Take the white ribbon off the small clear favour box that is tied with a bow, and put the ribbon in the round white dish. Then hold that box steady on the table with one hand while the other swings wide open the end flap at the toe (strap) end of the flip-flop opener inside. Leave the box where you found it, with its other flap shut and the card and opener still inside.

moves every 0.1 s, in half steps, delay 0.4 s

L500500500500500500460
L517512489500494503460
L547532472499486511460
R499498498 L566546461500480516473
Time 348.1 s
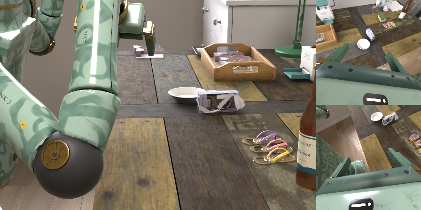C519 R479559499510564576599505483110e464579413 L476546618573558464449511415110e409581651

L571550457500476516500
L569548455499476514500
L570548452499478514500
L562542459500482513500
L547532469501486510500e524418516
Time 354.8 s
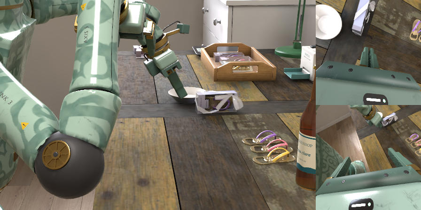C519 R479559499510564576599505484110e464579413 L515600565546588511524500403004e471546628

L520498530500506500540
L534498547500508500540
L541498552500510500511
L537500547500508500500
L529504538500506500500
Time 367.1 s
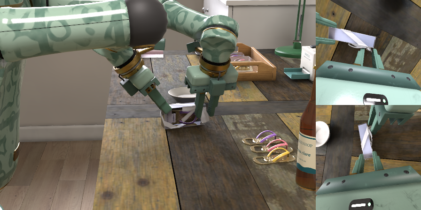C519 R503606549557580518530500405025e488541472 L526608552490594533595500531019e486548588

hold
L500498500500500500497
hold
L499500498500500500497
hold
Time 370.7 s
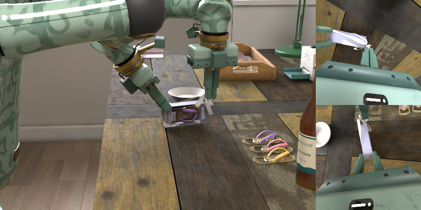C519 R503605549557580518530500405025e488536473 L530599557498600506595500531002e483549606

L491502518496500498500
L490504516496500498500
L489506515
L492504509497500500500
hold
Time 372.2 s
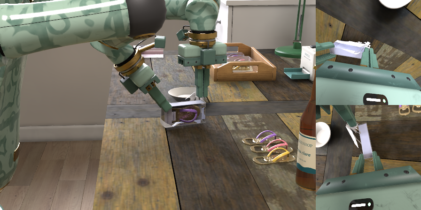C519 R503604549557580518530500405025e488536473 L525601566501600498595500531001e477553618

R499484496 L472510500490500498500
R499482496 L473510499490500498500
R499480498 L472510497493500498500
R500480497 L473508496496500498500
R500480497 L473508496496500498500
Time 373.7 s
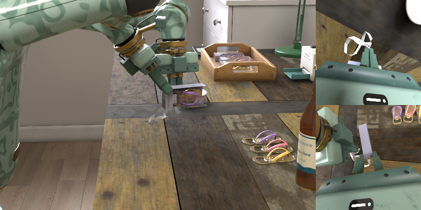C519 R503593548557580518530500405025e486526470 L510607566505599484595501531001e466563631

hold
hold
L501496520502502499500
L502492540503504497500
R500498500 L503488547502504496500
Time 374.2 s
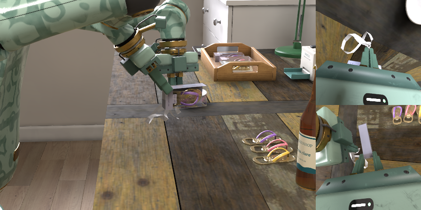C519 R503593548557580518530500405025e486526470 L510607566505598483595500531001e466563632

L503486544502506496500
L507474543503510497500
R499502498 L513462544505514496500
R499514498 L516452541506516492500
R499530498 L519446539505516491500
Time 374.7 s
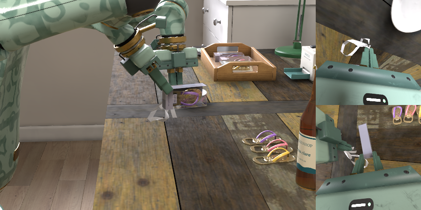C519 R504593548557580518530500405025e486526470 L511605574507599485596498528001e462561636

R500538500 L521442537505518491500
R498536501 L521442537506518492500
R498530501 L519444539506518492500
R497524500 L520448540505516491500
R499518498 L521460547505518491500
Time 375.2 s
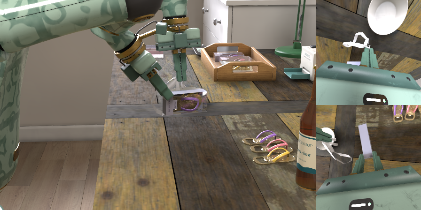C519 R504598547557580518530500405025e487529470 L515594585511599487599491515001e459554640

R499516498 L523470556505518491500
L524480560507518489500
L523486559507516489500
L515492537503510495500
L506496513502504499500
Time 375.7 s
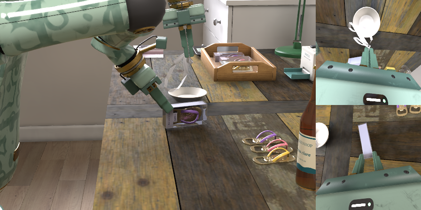C519 R504605547557580518530500405025e487534472 L521581596516598489599483497001e456546643

hold
hold
hold
hold
hold
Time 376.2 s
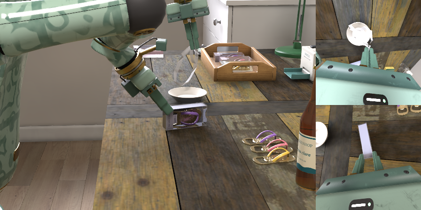C519 R504606547557580518530500405025e487535472 L525579606520597491597479487001e453544645

hold
hold
hold
hold
hold
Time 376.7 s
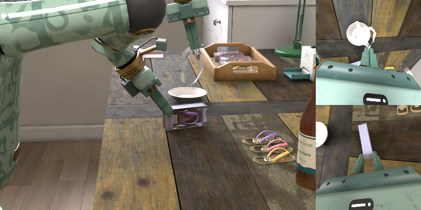C519 R504606547557580518530500405025e487535472 L525579606520597491597478487001e453544645

hold
hold
hold
hold
hold
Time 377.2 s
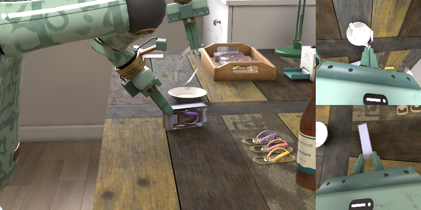C519 R504606547557580518530500405025e487534472 L525579606520597491597479487001e453544645

hold
hold
hold
hold
hold
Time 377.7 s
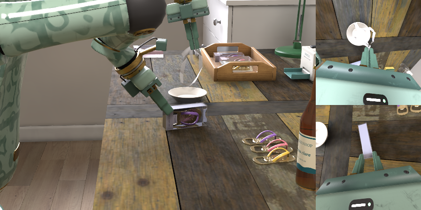C519 R504606547557580518530500405025e487534472 L525579606520597491597479487001e453544645

hold
hold
hold
hold
hold
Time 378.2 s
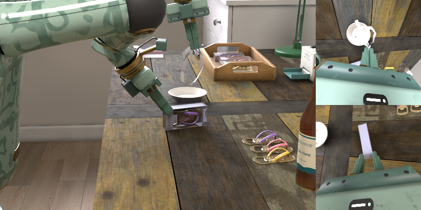C519 R504606547557580518530500405025e487534472 L525579606520597491597479487001e453544645

hold
hold
hold
hold
hold
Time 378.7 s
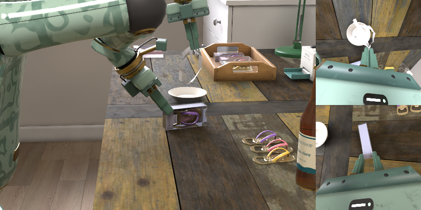C519 R504606547557580518530500405025e487534472 L525579606520597491597479487001e453544645

hold
hold
hold
hold
hold
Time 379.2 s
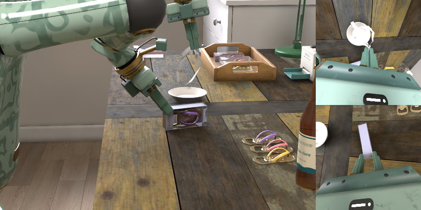C519 R504606547557580518530500405025e487534472 L525579606520597491597479487001e453544645

hold
hold
hold
hold
hold
hold
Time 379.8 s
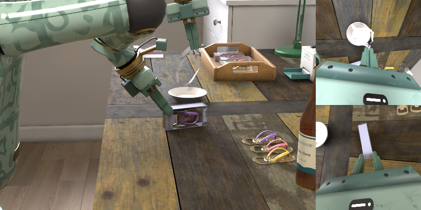C519 R504606547557580518530500405025e487534472 L525579606520597491597479487001e453544645

hold
hold
hold
hold
hold
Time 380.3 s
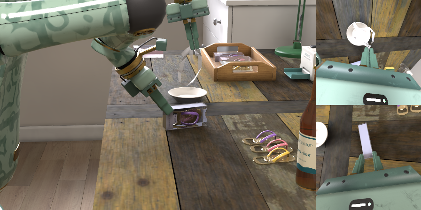C519 R504606547557580518530500405025e487534472 L525579606520597491597479487001e453544645

hold
hold
hold
L489506493
L478516487
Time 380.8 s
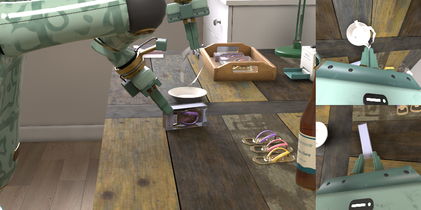C519 R504606547557580518530500405025e487534472 L525579606520597491597479487001e453544645

L474520485
L474520485
L477520485
L477520485
L481520487
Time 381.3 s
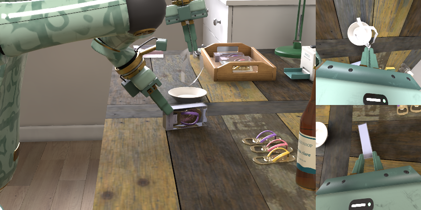C519 R504606547557580518530500405025e487535472 L523581605521597491597478487001e452545646

L487520487
L501520492
L513520494
L520522496
L523522496
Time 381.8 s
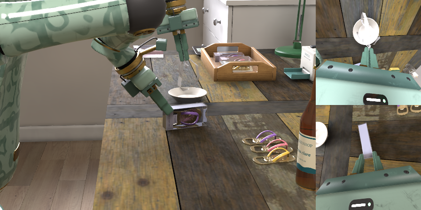C519 R503606547557580518530500405025e488535472 L517586601521597491597478487001e450548647

L522522498499500498500
L520524496
L519524497
L516526497
L512528498
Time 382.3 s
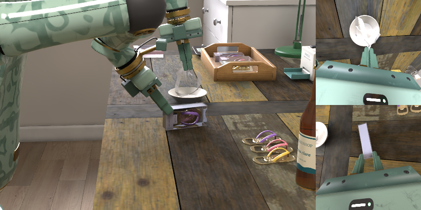C519 R504606547557580518530500405025e487534472 L521592600520598491597479487001e452551646

L512528498
L508526501
L506524501
L502520499
L499520498
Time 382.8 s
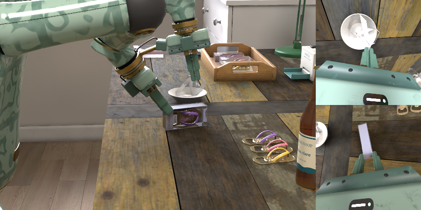C519 R504606547557580518530500405025e487534472 L526600599520597491597478487001e455554643

L497518500
L498516501
L498510501
hold
hold
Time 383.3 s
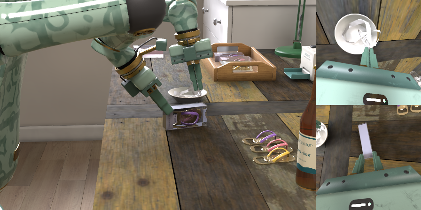C519 R504606547557580518530500405025e487534472 L527606599521597491597478487001e456557642

hold
hold
L495500504
L492500509500500500510
L494500508500500500507
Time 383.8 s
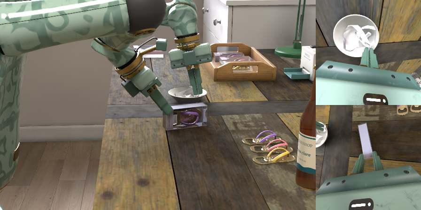C519 R504606547557580518530500405025e487534472 L527609599521597491597478487001e455558642

hold
L498498501500500500497
hold
L497498500500500500507
hold
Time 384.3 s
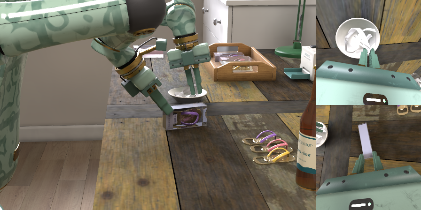C519 R503606547557580518530500405025e487534472 L526609601521597491597478487007e454558643

hold
L500500500
hold
hold
hold
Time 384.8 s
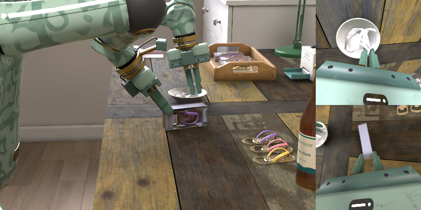C519 R504606547557580518530500405025e487534472 L526609601521597491597478487007e454558643

L500494497
L499490496500500500508
L501488494
L501488494
L501488494
L499486493
L499486493
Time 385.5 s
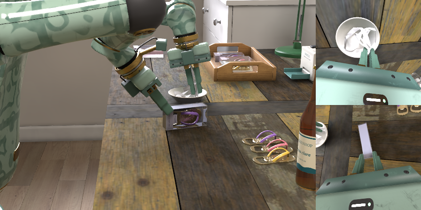C519 R504606547557580518530500405025e487534472 L526609600520597491597479487015e454558643

L499486493500500500505
L499484493
L499482493
L499482493
L499480493
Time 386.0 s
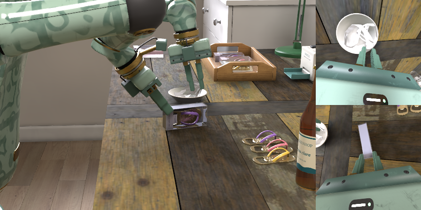C519 R504606547557580518530500405025e487534472 L526606599520597491597478487015e455557643

L499480493
L499482493
L499488496
hold
hold
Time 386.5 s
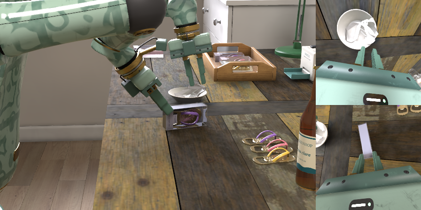C519 R504606547557580518530500405025e487535472 L526601597520597491597478487020e456555642

hold
R498500501 L502496483504514502524
L504494468505530503500
L506492461505536503500
L506494461505536503500
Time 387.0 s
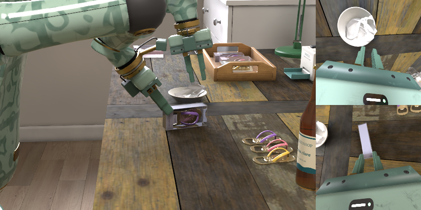C519 R504606547557580518530500405025e487535472 L526599596520597491597478487020e457554642

L506494461507534505500
L505494462507534505500
L506492464507534502500
R498500501 L506494464507534502500
L505496462505536503500
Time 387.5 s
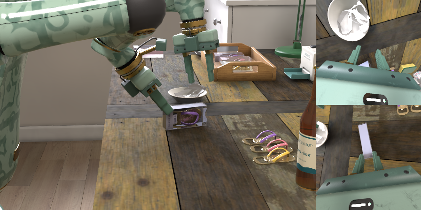C519 R503606548557580518530500405025e487535472 L528598587515598490590483461044e463552637

L504498461505536503500
L504498461505534503500
L504502458505534503500
L503504456505536503500
L500504456505536503500
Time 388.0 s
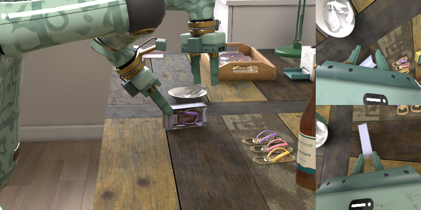C519 R503606548557580518530500405025e487535472 L530596577508599492573489433044e471549628

L500506456505534503500
L500508456507534502500
L500508456507534502500
L500506459505532503500
L500504474503520503500
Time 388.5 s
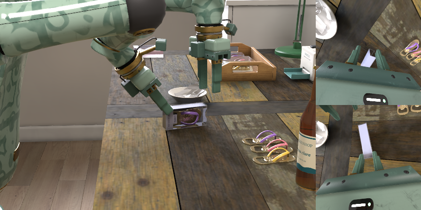C519 R503606548557580518530500405025e487535472 L531597566502600496548495412044e477546618

L499500490500508500500
hold
L498498501
L497502500
L487510500500502500500
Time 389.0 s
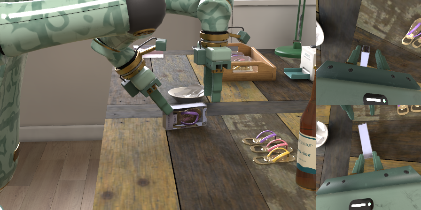C519 R503606548557580518530500405025e487535472 L531599557499600500524501403044e482545608

L479520499499504498500
L483524498
L493522498
L499514498
hold
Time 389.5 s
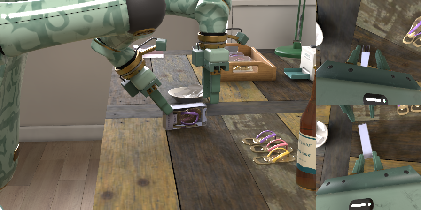C519 R503606548557580518530500405025e487535472 L530601557500600500523500403044e482545608

hold
L497498500500500500493
hold
L500498500500500500493
hold
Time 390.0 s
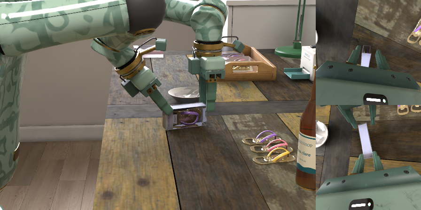C519 R503606548557580518530500405025e487535472 L528605556500600500522500402044e481548610

L500498500500500500493
hold
R498500501 L499498498500500500493
hold
L499498498500500500493
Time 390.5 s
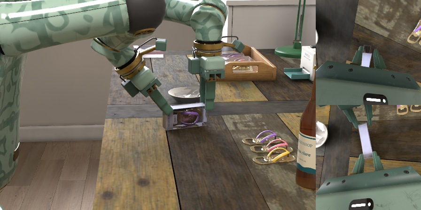C519 R503606547558580518529500404025e487535472 L528605557500600500522500403026e481548610

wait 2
L499498498500504500500
L500498497500508500500
L500498497500512500500
L500498500500512500500
L500498500500512500500
L500498500500512500500
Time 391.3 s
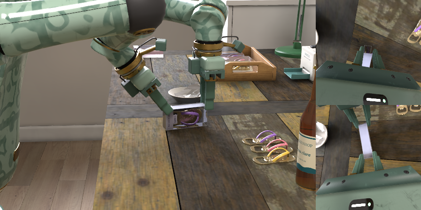C519 R503606547558580517529500404025e487535473 L528605556500600500521500402025e481548610

L499498498500512500500
L499498498500512500500
L499500498500512500500
L499500498500512500500
L500498497500512500500
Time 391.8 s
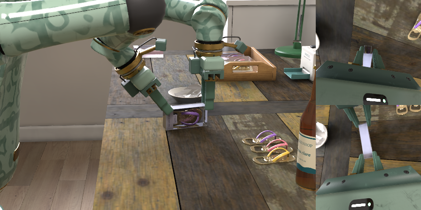C519 R504606548558580517529500404025e487535473 L529605556500600500513500401025e481548609

L500498497500510500500
L499498498499510498500
L500498500499510498500
L500498500500512500500
L500498497500510500500
